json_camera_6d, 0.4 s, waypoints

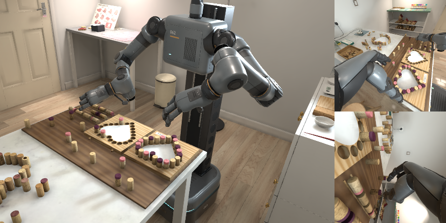R -398 -25 1220, -77 38 51, -47 22 -86, 19, tips 17 22 124, 26 71 125, 6 44 75, -13 40 66. L 53 2 838, -7 52 85, 98 -14 17, 96, tips 17 13 122, 29 -106 123, 6 -107 125, -18 -107 121. Base. Camera 675, 6 -88 -47
{"right": {"position": [-0.398, -0.025, 1.220], "rotation": [0.434, 0.901, -0.008, -0.466, 0.217, -0.858], "gripper": 0.019, "thumb": [0.017, 0.022, 0.124], "index": [0.026, 0.071, 0.125], "middle": [0.006, 0.044, 0.075], "ring": [-0.013, 0.040, 0.066]}, "left": {"position": [0.053, 0.002, 0.838], "rotation": [-0.209, -0.843, 0.496, 0.975, -0.141, 0.170], "gripper": 0.096, "thumb": [0.017, 0.013, 0.122], "index": [0.029, -0.106, 0.123], "middle": [0.006, -0.107, 0.125], "ring": [-0.018, -0.107, 0.121]}, "base": [0.000, 0.000, 0.000]}

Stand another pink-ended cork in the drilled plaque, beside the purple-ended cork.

{"right": {"position": [-0.467, -0.049, 1.297], "rotation": [0.374, 0.923, -0.090, -0.624, 0.179, -0.761], "gripper": 0.019, "thumb": [0.017, 0.021, 0.124], "index": [0.025, 0.071, 0.125], "middle": [0.006, 0.044, 0.074], "ring": [-0.013, 0.040, 0.066]}, "left": {"position": [0.053, 0.002, 0.838], "rotation": [-0.209, -0.842, 0.497, 0.975, -0.141, 0.170], "gripper": 0.096, "thumb": [0.017, 0.013, 0.122], "index": [0.029, -0.106, 0.123], "middle": [0.006, -0.107, 0.125], "ring": [-0.018, -0.107, 0.121]}, "base": [0.000, 0.000, -0.001]}
